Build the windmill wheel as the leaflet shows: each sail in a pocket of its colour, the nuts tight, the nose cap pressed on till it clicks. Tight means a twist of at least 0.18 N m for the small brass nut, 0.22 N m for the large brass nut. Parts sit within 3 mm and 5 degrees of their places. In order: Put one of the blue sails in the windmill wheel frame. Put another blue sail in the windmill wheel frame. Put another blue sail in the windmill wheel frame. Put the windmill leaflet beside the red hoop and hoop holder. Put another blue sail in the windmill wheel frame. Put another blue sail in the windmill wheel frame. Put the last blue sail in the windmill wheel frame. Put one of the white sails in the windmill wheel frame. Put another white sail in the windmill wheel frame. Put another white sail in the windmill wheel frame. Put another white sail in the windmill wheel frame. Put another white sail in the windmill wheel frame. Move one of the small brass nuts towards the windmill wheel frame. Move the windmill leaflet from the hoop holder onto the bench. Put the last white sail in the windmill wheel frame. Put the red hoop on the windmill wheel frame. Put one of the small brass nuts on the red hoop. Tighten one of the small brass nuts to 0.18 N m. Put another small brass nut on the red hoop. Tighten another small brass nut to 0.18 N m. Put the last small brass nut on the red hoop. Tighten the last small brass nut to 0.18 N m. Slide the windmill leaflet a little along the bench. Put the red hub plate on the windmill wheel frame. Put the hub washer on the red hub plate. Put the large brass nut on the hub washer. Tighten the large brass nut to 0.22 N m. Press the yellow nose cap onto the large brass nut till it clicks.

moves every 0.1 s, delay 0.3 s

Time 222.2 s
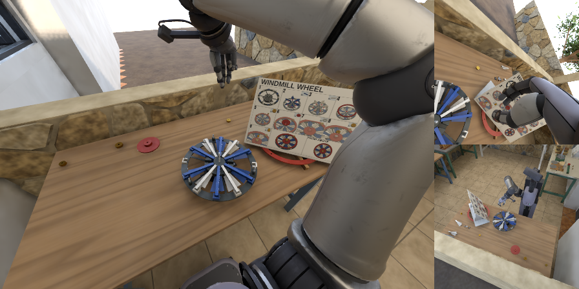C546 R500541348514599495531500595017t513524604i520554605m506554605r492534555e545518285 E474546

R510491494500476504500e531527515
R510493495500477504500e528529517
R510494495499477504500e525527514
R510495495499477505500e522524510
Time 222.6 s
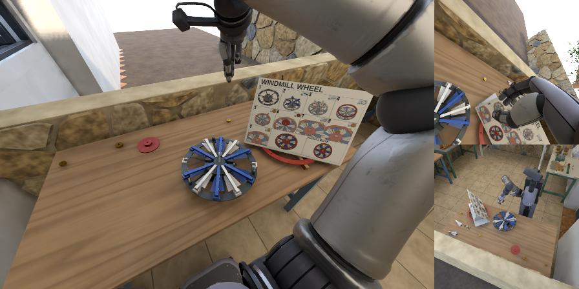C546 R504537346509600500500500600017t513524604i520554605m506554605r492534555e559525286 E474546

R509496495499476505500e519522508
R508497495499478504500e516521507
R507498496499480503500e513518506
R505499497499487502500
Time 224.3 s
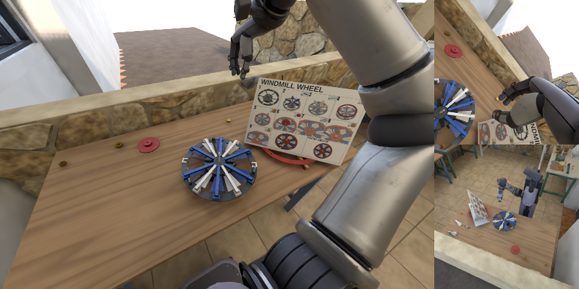C546 R509535344500600500457500590017t513524604i520554605m506554605r492534555e569538292 E474546

B497493503
B494486507
B491478511
B487471514
B484464517
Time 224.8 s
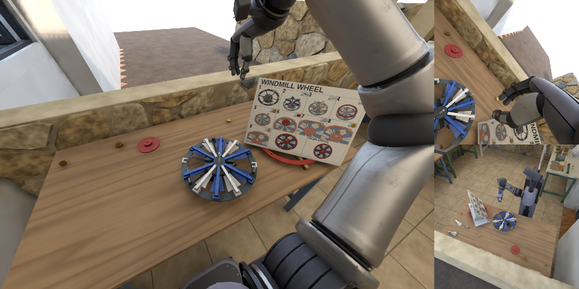C546 R509535344500600500457500590017t513524604i520554605m506554605r492534555e571538292 E474546

B481457521
B479451524
B477446527
B476441529
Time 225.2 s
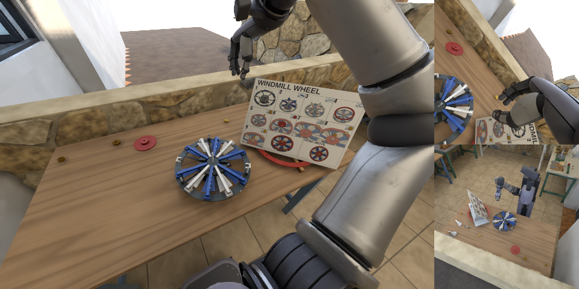C546 R509535344500600500457500590017t513524604i520554605m506554605r492534555e570538292 E474546

B474437531
B473434532
B472433533
B471431533
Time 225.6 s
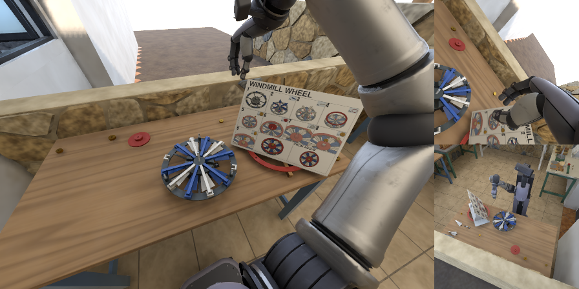C546 R509535344500600500457500590017t513524604i520554605m506554605r492534555e572538293 E474546

B471431534
B471431534
B472433533
B473435531
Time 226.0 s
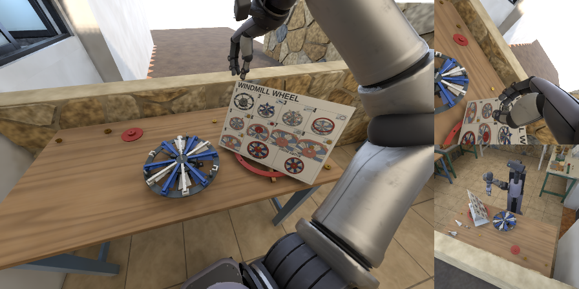C546 R509535344500600500457500590017t513524604i520554605m506554605r492534555e572538293 E474546

B475438530
B476442528
B478447526
B480453523
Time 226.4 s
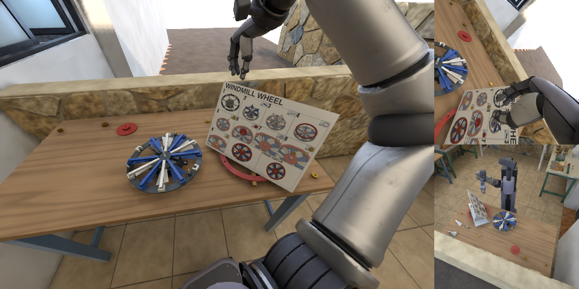C546 R509535344500600500457500590017t513524604i520554605m506554605r492534555e571538293 E474546

B482459520
B485466517
B488473514
B491480510
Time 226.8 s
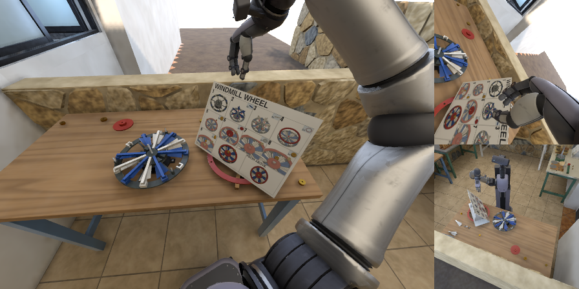C546 R509535344500600500457500590017t513524604i520554605m506554605r492534555e570538293 E474546

B494488506
B497494503
B498490504
B495478509
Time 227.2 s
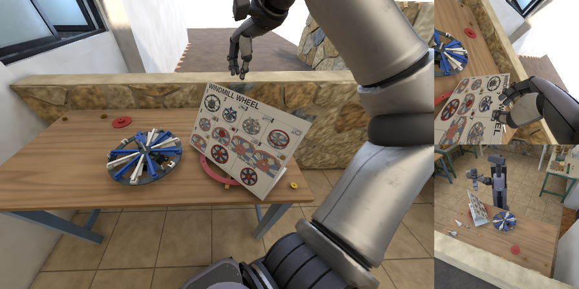C546 R509535344500600500457500590017t513524604i520554605m506554605r492534555e569538292 E474546

B492462515
B489450519
B488443522
B487442523
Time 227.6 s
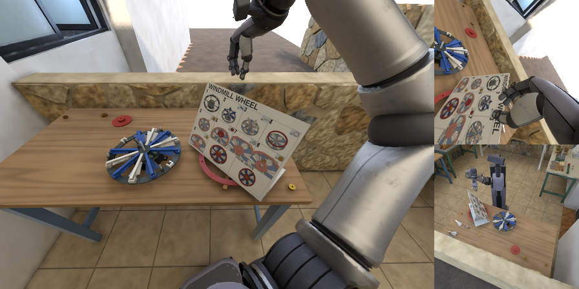C546 R509535344501600500457500590017t513524604i520554605m506554605r492534555e571538293 E474546

B488445523
B489453519
B492465514
B496480508
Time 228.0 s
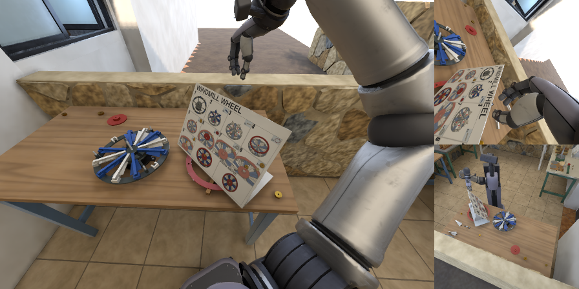C546 R509535344500600500457500590017t513524604i520554605m506554605r492534555e571538293 E474546

hold
B500500500
B500500500
B499498501
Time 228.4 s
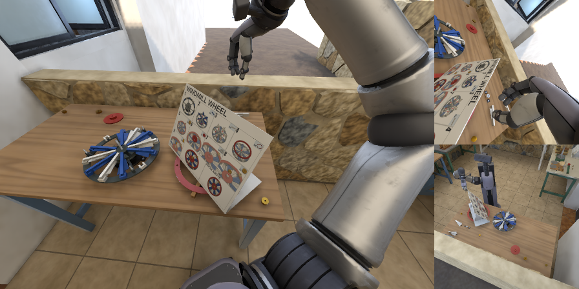C546 R508535344500600500457500590017t513524604i520554605m506554605r492534555e567538292 E474546

B499496502
B499495502
B499494502
B498493502
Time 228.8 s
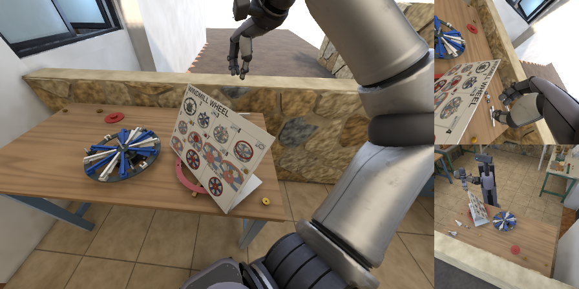C546 R509535344500600500457500590017t513524604i520554605m506554605r492534555e570538292 E474546

B498493503
B498492503
B498492504
B498491504
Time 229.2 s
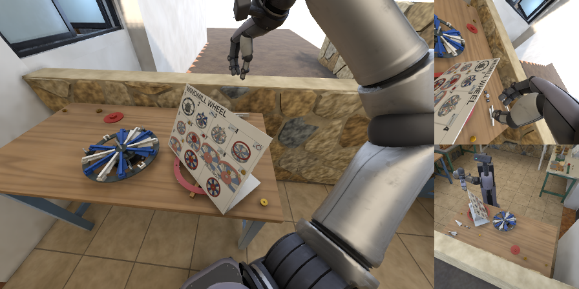C546 R509535344500600500457500590017t513524604i520554605m506554605r492534555e569538292 E474546

B498490504
B498490504
B497490504
B497489504
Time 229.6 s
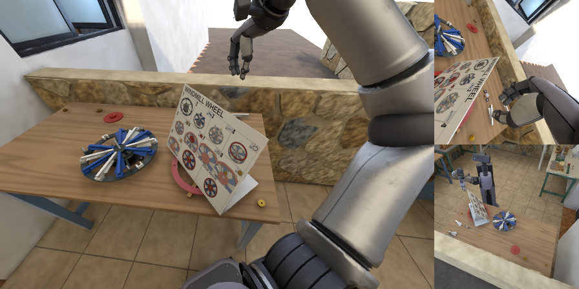C546 R509535344500600500457500590017t513524604i520554605m506554605r492534555e570538292 E474546

B497489504
B498489505
B498489505
B497489504
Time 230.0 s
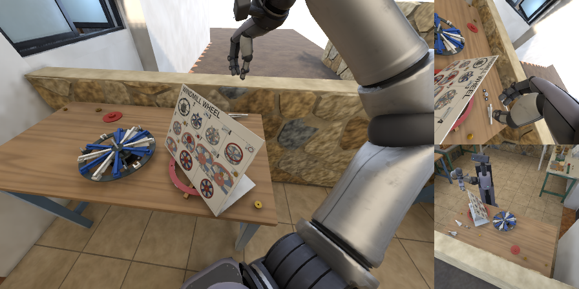C546 R509535344500600500457500590017t513524604i520554605m506554605r492534555e569538292 E474546

B497489504
B497489504
B498489504
B498490504
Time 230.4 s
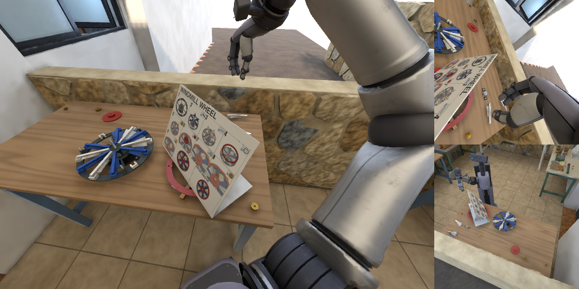C546 R509535344500600500457500590017t513524604i520554605m506554605r492534555e570538292 E474546

B498491504
B498491504
B498492504
B498492503
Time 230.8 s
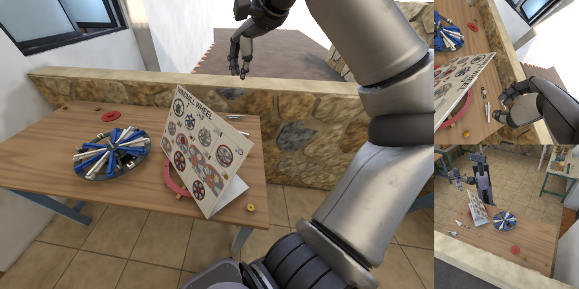C546 R509535344500600500457500590017t513524604i520554605m506554605r492534555e569538292 E474546

B498493503
B498494502
B499495502
B499495502
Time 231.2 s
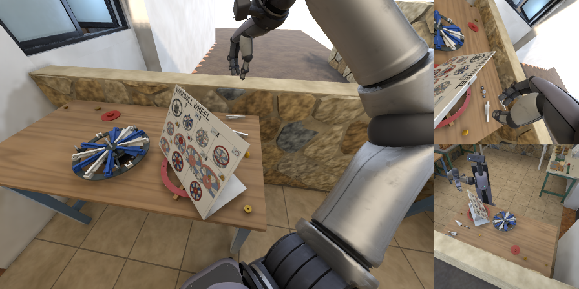C546 R509535344500600500457500590017t513524604i520554605m506554605r492534555e569538292 E474546

B499496502
hold
B500499500
hold
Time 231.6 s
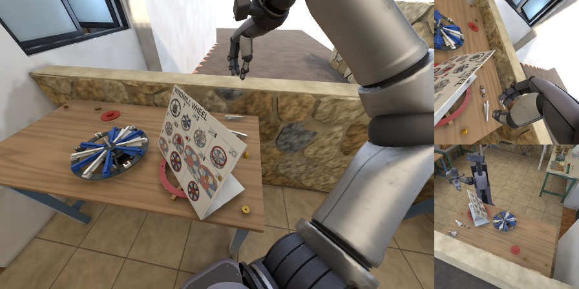C546 R509535344500600500457500590017t513524604i520554605m506554605r492534555e569538292 E474546

hold
hold
hold
hold
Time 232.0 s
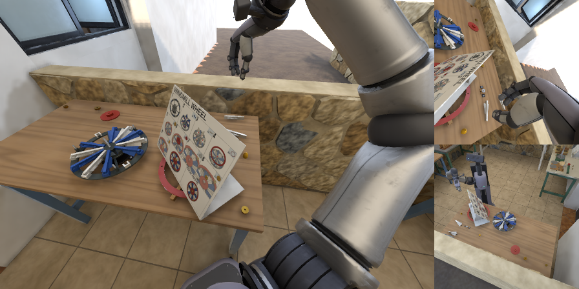C546 R509535344500600500457500590017t513524604i520554605m506554605r492534555e569538292 E474546

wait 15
B497498499
B489490495
B477479490
B468471487
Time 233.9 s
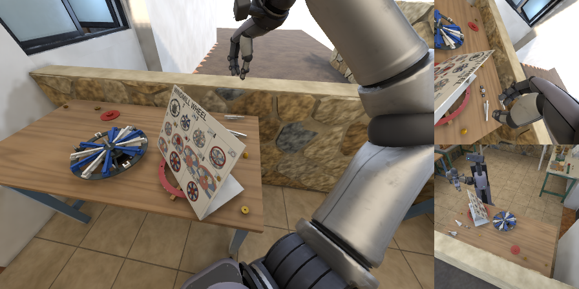C546 R509535344500600500457500590017t513524604i520554605m506554605r492534555e570538292 E474546

B466470486
B473476489
B486487494
B497490496
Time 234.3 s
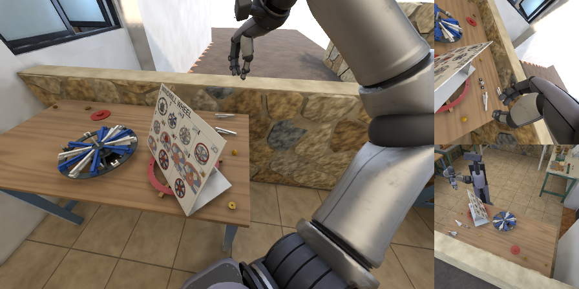C546 R509535344500600500457500590017t513524604i520554605m506554605r492534555e567538293 E474546

B503480494
B505464490
B505453487
B504451487
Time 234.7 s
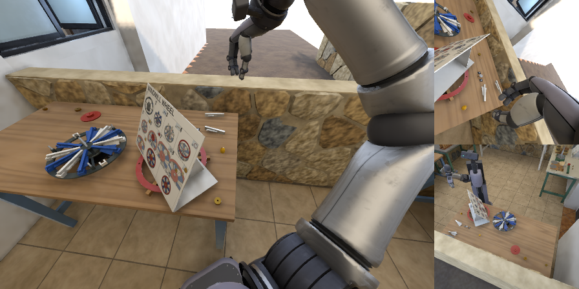C546 R509535344501600500457500590017t513524604i520554605m506554605r492534555e571538293 E474546

B504459489
B503475493
hold
hold
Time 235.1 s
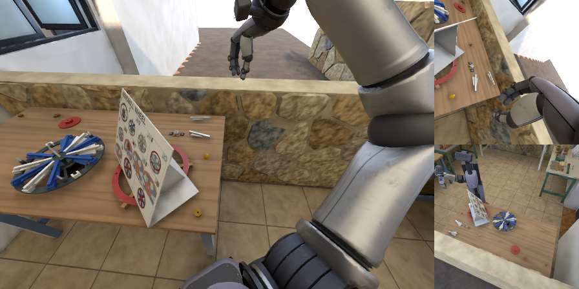C546 R509536344500600500457500590017t513524604i520554605m506554605r492534555e568538291 E474546

hold
hold
hold
hold
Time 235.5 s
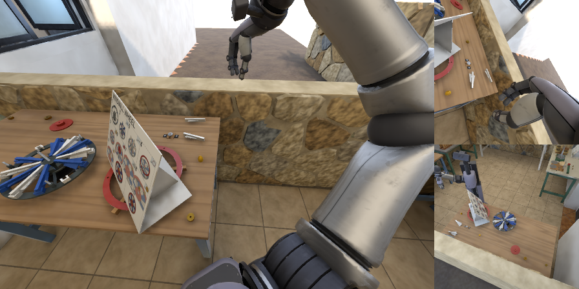C546 R509535344501600500457500590017t513524604i520554605m506554605r492534555e570538293 E474546

hold
hold
hold
hold
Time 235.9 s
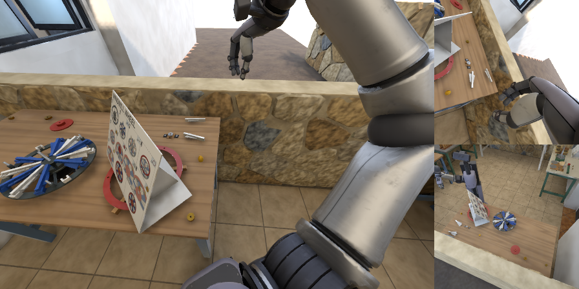C546 R509535344500600500457500590017t513524604i520554605m506554605r492534555e569538292 E474546

R490500511500506500500t500492500i500508500m500508500
R479502523500512500500t500490500i500510500m500510500
R468504536500519500500i500509500
R462508543500522500500
R460513547500524500500
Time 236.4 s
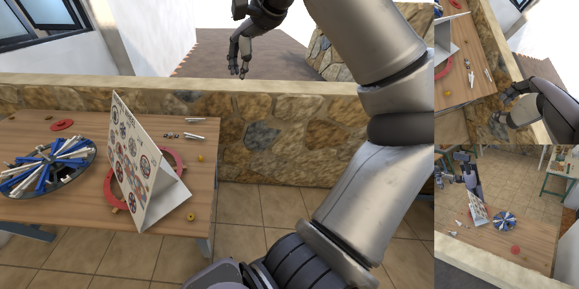C546 R507535347500600500461500592029t513518605i520560605m506560605r492534555e566536293 E474546

R460519547501524500500e446491519
R461527546501524500500e446499521
R462536545501523500500
R465544541501521500500
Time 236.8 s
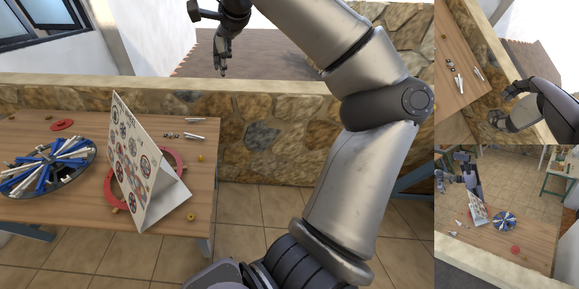C546 R495539361500600499486501599037t513514604i520564605m506564605r492534555e551530298 E474546

R468550537501519500500
R473556532501517500500
R476560527501515500500
R480563522501512500500e478525517
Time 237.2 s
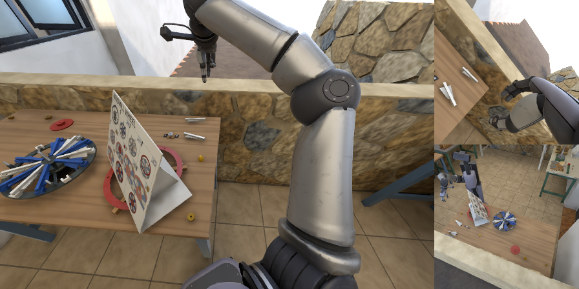C546 R484550374500600499508501600038t513514604i520564605m506564605r492534555e538531303 E474546

R483565518501509500500
R487567514501507500500
R489568511501506500500
R491569508500505500500
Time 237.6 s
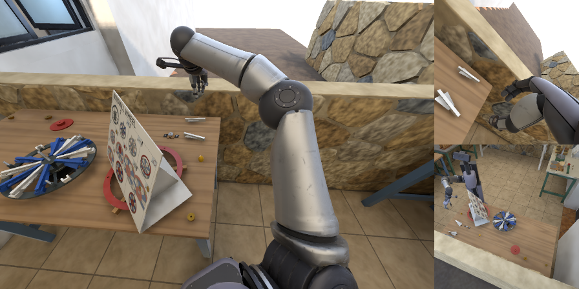C546 R476573384500600499526501597038t513514604i520564605m506564605r492534555e525540310 E474546

R493569506500504500500e493528513
R495568504500503500500
R497565503
R498558501
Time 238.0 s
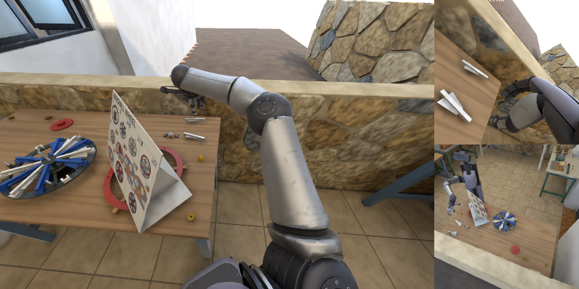C546 R473596388500600499532500595038t513514604i520564605m506564605r492534555e522548314 E474546

R498548500
R499531499
hold
R500504498500501500500
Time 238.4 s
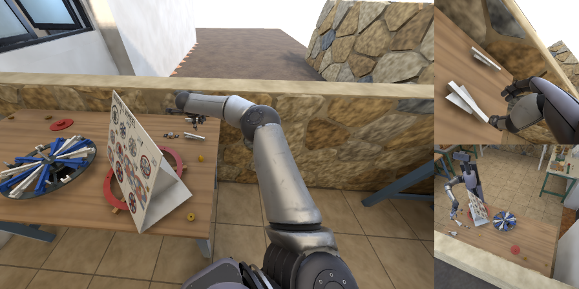C546 R472616389500600499534500594038t513514604i520564605m506564605r492534555e520556316 E474546

hold
hold
hold
hold
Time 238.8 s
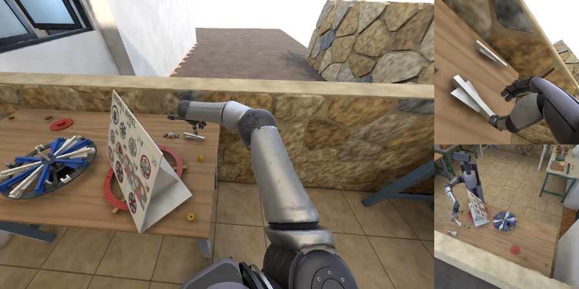C546 R472620389500600499534500594038t513514604i520564605m506564605r492534555e519558317 E474546

hold
R500497499
hold
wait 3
R499511498501500500500t500506500i500495500m500495500
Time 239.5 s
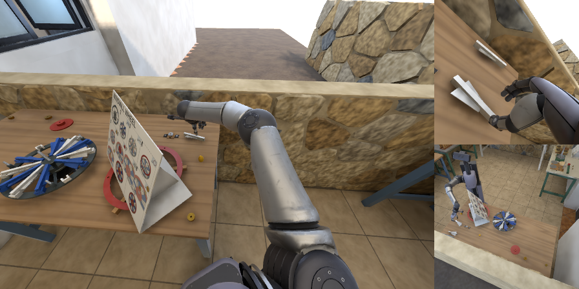C546 R472620389500600499534501594038t513514604i520564605m506564605r492534555e519558317 E474546

R499522498e500512503
R499530498i500495500m500495500
R499529498t500504500i500495500m500495500
R499519498t500504500i500495500m500495500
R499510498t500504500i500495500m500495500
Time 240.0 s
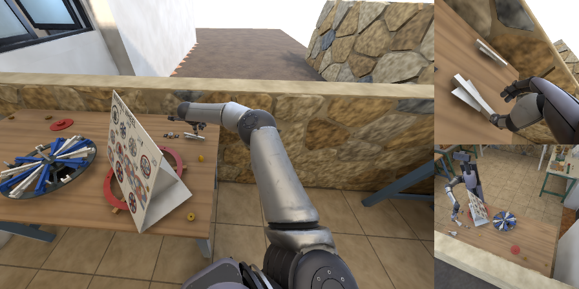C546 R472623389500600500534500594030t513518605i520561605m506561605r492534555e519559317 E474546

Rt500504500i500495500m500495500
Rt499504500i500495500m500495500
Rt499504500i500495500m500495500
Rt500505500i500495500m500495500
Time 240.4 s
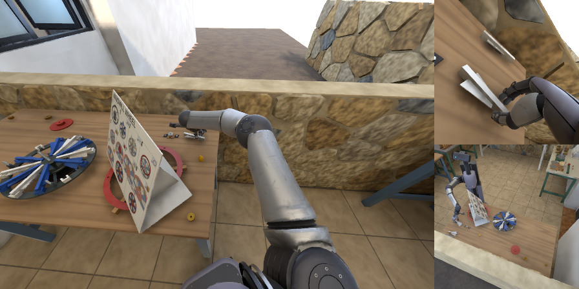C546 R472630388500600500534500594019t513523605i520555605m506554605r492534555e518563318 E474546

Rt500505500i500495500m500495500
Rt500505500i500495500m500495500
Rt500503499i499498499m499498499
R500499499t501508497i499497498m499497498r500500499
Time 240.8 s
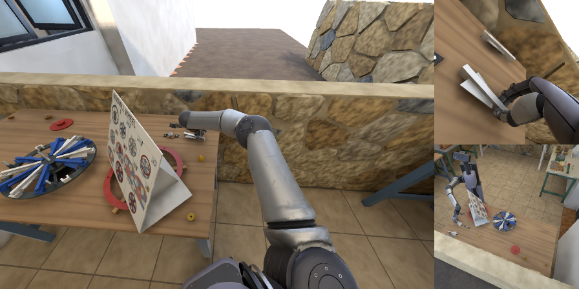C546 R472630388500600500534500594008t513527605i520549606m506549606r492534555e518563318 E474546

R500498499t501514495i498495498m499495497r500500497
R500496499t502515495i499494498m500494497
R500487499i499492497m500493496
R500475498r500500498
